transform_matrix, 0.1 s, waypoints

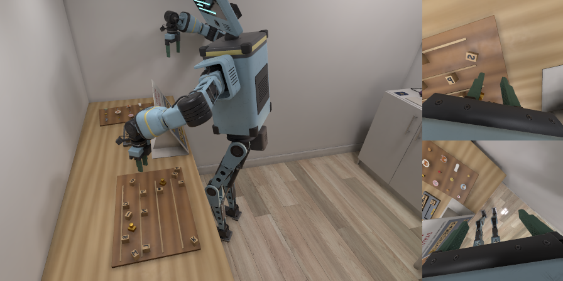R 480 -185 357, 0 0 -100, 0 -100 0, 110. L 219 565 76, 0 0 -100, 16 -99 0, 36. Base. Camera -423 1307 849, 32 -77 -56, -92 -40 2
right matrix: 1.000 0.001 0.001 0.480 0.001 -1.000 0.002 -0.185 0.001 -0.002 -1.000 0.357; gripper: 0.110
left matrix: 0.988 0.157 -0.001 0.219 0.157 -0.988 0.000 0.565 -0.001 0.000 -1.000 0.076; gripper: 0.036
base: 0.000 0.000 0.000

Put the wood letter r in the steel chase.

right matrix: 1.000 0.001 0.001 0.481 0.001 -1.000 0.001 -0.184 0.001 -0.001 -1.000 0.358
left matrix: 0.936 0.351 -0.009 0.142 0.351 -0.936 0.004 0.611 -0.007 -0.007 -1.000 0.077
